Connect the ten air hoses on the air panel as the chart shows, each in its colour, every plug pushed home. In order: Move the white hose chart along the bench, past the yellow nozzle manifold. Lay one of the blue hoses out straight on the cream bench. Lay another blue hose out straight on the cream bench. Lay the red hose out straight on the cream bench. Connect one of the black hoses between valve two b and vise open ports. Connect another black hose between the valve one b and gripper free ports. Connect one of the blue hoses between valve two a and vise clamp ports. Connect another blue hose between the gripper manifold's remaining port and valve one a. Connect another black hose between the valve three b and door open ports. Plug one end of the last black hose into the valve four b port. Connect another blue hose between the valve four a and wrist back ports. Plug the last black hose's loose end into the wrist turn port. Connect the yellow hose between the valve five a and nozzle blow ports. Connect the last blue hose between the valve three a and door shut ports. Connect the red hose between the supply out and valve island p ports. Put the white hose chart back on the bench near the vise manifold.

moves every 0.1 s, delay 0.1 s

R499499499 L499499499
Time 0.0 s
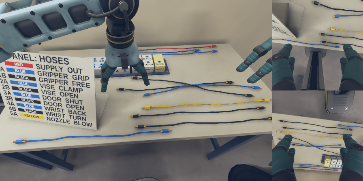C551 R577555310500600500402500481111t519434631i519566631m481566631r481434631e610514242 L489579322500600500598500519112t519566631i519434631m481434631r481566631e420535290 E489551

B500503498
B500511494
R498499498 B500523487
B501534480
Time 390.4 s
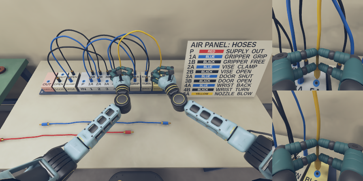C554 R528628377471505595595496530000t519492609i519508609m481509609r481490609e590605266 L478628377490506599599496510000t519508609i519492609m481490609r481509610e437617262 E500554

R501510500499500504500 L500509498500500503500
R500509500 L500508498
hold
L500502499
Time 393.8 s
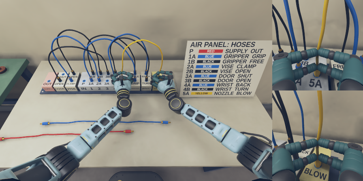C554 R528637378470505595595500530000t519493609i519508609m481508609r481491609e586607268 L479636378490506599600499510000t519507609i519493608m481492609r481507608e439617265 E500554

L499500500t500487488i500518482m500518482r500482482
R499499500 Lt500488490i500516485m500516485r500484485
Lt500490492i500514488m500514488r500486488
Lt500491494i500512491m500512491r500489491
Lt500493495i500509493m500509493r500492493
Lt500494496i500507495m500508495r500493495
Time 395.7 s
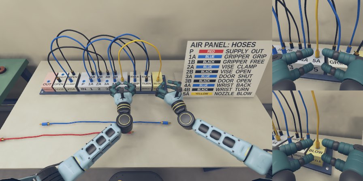C554 R534635359470505595596500530015t519484609i519516609m481515609r481484609e597605254 L480636359490506599600499510015t519516609i519484609m481484609r481515609e433620250 E500554

hold
hold
hold
R500501499
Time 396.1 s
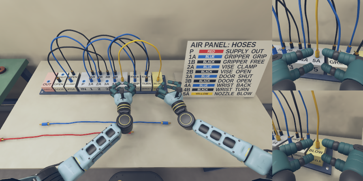C554 R534635359470504595595500530015t519484609i519516609m481515609r481484609e598605253 L480636358490506599599499510015t519516609i519484609m481484609r481515609e433620250 E500554

hold
hold
hold
R502498493500496498500m500501500 L499497493499505502500t500501500i500499500r500501500
R503496489499492495500 L498496488499510504500
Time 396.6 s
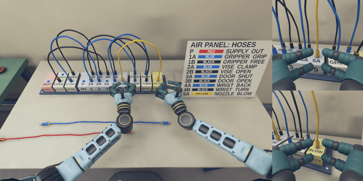C554 R534636358470504595595500530015t519484609i519516609m481515609r481484609e598605253 L480636358490506599599499510015t519516609i519484609m481484609r481515609e433620250 E500554

R504495487499487492500 L496496487498517506500
R503496490499484490500 L493497489498520507500
R502498492498483489500 L489498492498523507500
R501499494497483489500 L486498492498524507500
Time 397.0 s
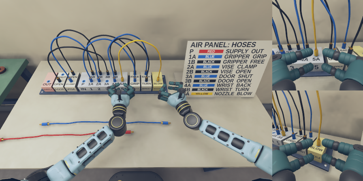C554 R535635355460508591591494540015t519484609i519516609m481516609r481484609e603600253 L480635355504508600600505495017t519517609i519484609m481484609r481516609e424620247 E500554

R501500492497484489500 L483498491498524507500
R502501490496485489500 L479498490497524506500
R502501488496486488500 L475497488497524506500
R502502486495487488500 L470497486496524506500
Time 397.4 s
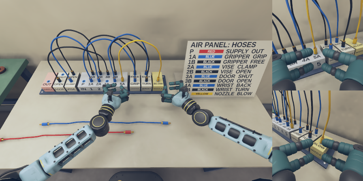C554 R535635353446516582581485556015t519484609i519516609m481516609r481484609e609593254 L476634352529512595595512470017t519517609i519483609m481484609r481516609e407614246 E500554

R502502484494488487500 L465497484494524506500
R501503481493488486500e510488494 L460497482493523506500
R500502479493489485500e502505480 L455497481491522507500
R500504477492489484500e499511475 L451498478490521508500
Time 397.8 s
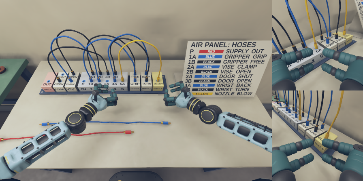C554 R536637348438530573570479568015t519484609i519516609m481516609r481484609e613587254 L466634348552520583582515445017t519517609i519483609m481484609r481516609e390601246 E500554

R502505476492491483500 L448499477488520509500
R501506476492492482500 L446500476487519510500
R499507476492492481500 L446502477485517511500
R496507477491493481500 L446504477485515513500
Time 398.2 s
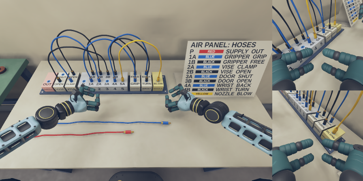C554 R536639340438547562557473578015t519484609i519516609m481516609r481484609e613590247 L450634341566534567566515427017t519517609i519483609m481484609r481516609e378587242 E500554

R494507477491493480500 L446506477485513515500
R492507476491493480500 L447507477485511516500
R491507477490493480500 L448509477485510518500
R489507477490493481500 L449511478486509519500
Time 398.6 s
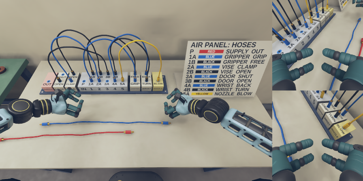C554 R534641333445566552544470584015t519484609i519516609m481516609r481484609e613590246 L434636333569554549552511415017t519517609i519483609m481484609r481516609e372571242 E500554

R488507478489492481500 L450513478487508521500
R487508479489492481500 L451514479489507521500
R487508480488492481500 L454514480490507522500
R487508481488492481500 L458514481491507523500
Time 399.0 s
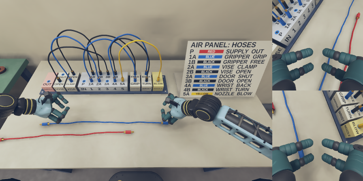C554 R531644326457581539531472591015t519484609i519516609m481516609r481484609e609594251 L418641326559574534541508409017t519517609i519483609m481484609r481516609e370558245 E500554

R488507483488492482500 L463513482492507524500
R489506485488492482500 L467512484493507524500
R491506487487493483500 L472510487493508523500
R492505489488493484500 L476509489493508523500
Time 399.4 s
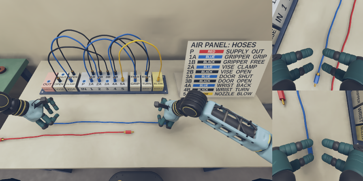C554 R527647320472593525518480596015t519484609i519516609m481516609r481484609e603598259 L405645320541589522531509405017t519517609i519483609m481484609r481516609e370553246 E500554

R494505491488493485500 L480508491493509523500
R494504492489493486500 L483507492493510523500
R496504494490494487500e479500526 L487506494492511521500
R497505495491494488500e481498524 L490506497492511520500
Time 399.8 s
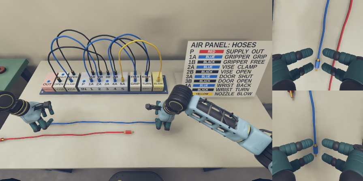C554 R525649316488599510508491599015t519484609i519516609m481516609r481484609e595601267 L398649316520597511519508402017t519517609i519483609m481484609r481516609e370558245 E500554

R499512497493495491500 L494513499492510515500
R499519498495496494500 L498519500494507511500
R500517499 L500517500496504506500
R500510499
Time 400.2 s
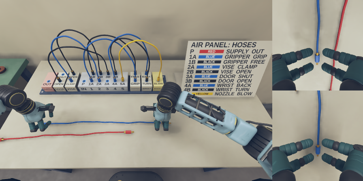C554 R525653315499600501501499600015t519484609i519516609m481516609r481484609e590601273 L394652315503600502506501400017t519517609i519483609m481484609r481516609e373572245 E500554

hold
L501501499
hold
hold
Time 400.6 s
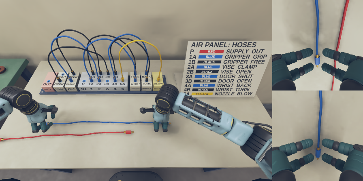C554 R524655315500600500500500600015t519484609i519516609m481516609r481484609e588602273 L394655316500600500505500400017t519517609i519483609m481484609r481516609e374576246 E500554

hold
hold
R502500500 L502498499
L503498499
hold
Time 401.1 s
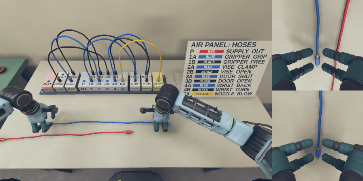C554 R524655315500600500500500600015t519484609i519516609m481516609r481484609e589602273 L394655316500600500505500400017t519517609i519483609m481484609r481516609e374576246 E500554

hold
hold
hold
R501508500500503500500 L502509500500500501500
R501516501500505499500 L504518500
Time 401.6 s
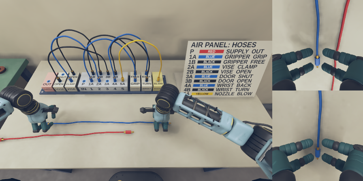C554 R525655315500600500501500600015t519484609i519516609m481516609r481484609e589602273 L395655316500600500505500400017t519517609i519483609m481484609r481516609e374576246 E500554

R500523501500505499500 L504524500
R500523500 L503524500
R500519499 L501519500
R501514499 L501514499
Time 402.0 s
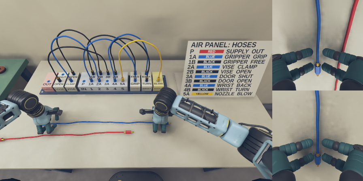C554 R524662316501600499505501600015t519484609i519516609m481516609r481484609e587603272 L396662316500600500505500400017t519517609i519483609m481484609r481516609e376581246 E500554

hold
R501504499
hold
Ri500501500 L500502499
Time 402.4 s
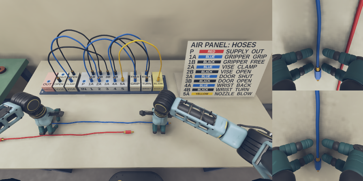C554 R524665316500600500505500600015t519484609i519516609m481516609r481484609e586604272 L396665316499600500505500400016t519516609i519484609m481484609r481516609e377583247 E500554

Ri500501501
Rt500499501 Lt500500501
Rt500504501i500496501m500496501r500504501 Lt500496500i500505500m500505500r500495500
hold
Rt500505500i500495500m500495500r500505500 Lt500496501
Rt500505500i500495500m500495500r500505500 Lt500496501i500504501m500504501r500496501
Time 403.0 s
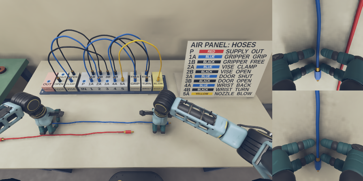C554 R524665316500600500505500600008t519488609i519513609m481513609r481487609e586604272 L395665316499600500505500400009t519513608i519488608m481488608r481512608e377583247 E500554

Rt500505500i500495500m500495500r500505500 Lt500496501i500504501m500504501r500496501
Rt500505500i500495500m500500501r500499500 Lt500496501i500504501m500499501r500501501
Rt500505500i500495500m500501500r500499500 Lt500495500i500505500
Rt500502498i500497498m500497498r500503498 Lt500495500i500505500
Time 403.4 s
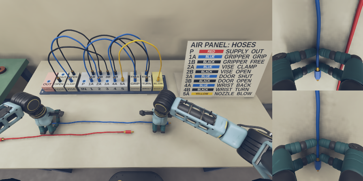C554 R524665316500600500505500600001t519492610i519509610m481511610r481489610e586604272 L395665317499600500505500400002t519509609i519491609m481489609r481511609e377583247 E500554

Rt500504496i500493495m500492495r500509495 Lt500498498i500504497m500505497r500495497
R500502499500500500500t500507494i500489491m500488492r500512492 Lt500495496i500508494m500510494r500490494
Rt500508494i500488491m500488491r500512491 Lt500493494i500512491m500513492r500487492
Ri500489492r500511492 Li500511492
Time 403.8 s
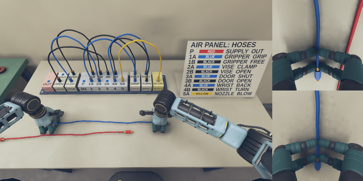C554 R524665316500600500505500600000t519493609i519509609m481510609r481491609e586604272 L395665316500600500505500400000t519508609i519492609m481491609r481510609e377583247 E500554

Rm500489492
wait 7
R501498499 L500499499
R501494499 L500494499
R500482499t500506495i500490493m500490493r500510493 L501482499
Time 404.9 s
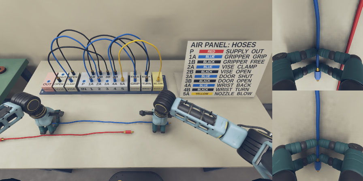C554 R524665316500600500505500600000t519493609i519509609m481510609r481491609e586604272 L395665316499600500505500400000t519508609i519492608m481491609r481509609e377583247 E500554

R500465499t500504497i500494496m500493496r500507496 L501465499t500494495i500509493m500509493r500491493
R500452499t500503498i500495497m500494497r500505497 L502451499t500496498i500506497m500506496r500494496
R500444500t500504497i500494496m500493496r500507496 L502444499t500495497i500507495m500507495r500493495
R500452499t500505497i500492495m500492495r500508495 L502452498t500495496i500508494m500508494r500491494
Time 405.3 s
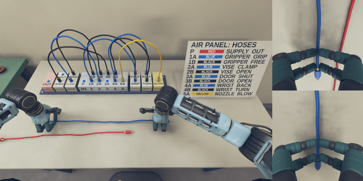C554 R524656316500600500505500600000t519493609i519509609m481510609r481491609e588602273 L396656316499600500505500400000t519508609i519492609m481491609r481510609e375578246 E500554

R500469500t500506496i500491494m500491494r500509494 L502469498t500494495i500510493m500510493r500490493
Ri500490493m500490493r500510493 Lt500493495i500511492m500511492r500489492
Rt500507495i500489492m500489492r500511492 L501494499
Rt500505497i500493495m500492495r500508495 Lt500495496i500508494m500508494r500492494
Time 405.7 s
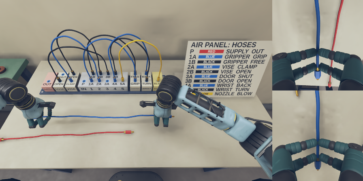C554 R524644316500600500505500600000t519493609i519509609m481510609r481491609e588600275 L396645316499600500505500400000t519508609i519492609m481491609r481509609e372570246 E500554

Rt500503497i500495496m500494496r500505496 Lt500497498i500505497m500505497r500495497
L501499499
hold
Rt500504498r500506496 B501502500
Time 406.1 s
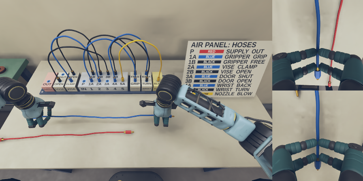C554 R524644316500600500505500600000t519492609i519509609m481510609r481491609e588600275 L396644316499600500505500400000t519508609i519492609m481491609r481510609e372570246 E500554

Ri500495497 Lr500494496 B501504499
B502505498
B502506498
B502507499
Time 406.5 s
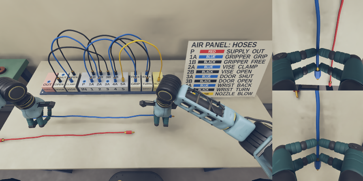C554 R524644316500600500505500600000t519493609i519509609m481510609r481491609e588600275 L396644316499600500505500400000t519508609i519492609m481491609r481510609e372570246 E500554

B503508498
B503509498
B503510497
B503510498
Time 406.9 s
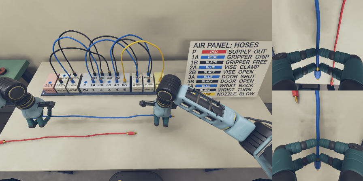C554 R524644316500600500505500600000t519493609i519509609m481510609r481491609e588600276 L396644316499600500505500400000t519508609i519492609m481491609r481510609e372570246 E500554

B504510497
B504510497
B504510497
B503510498
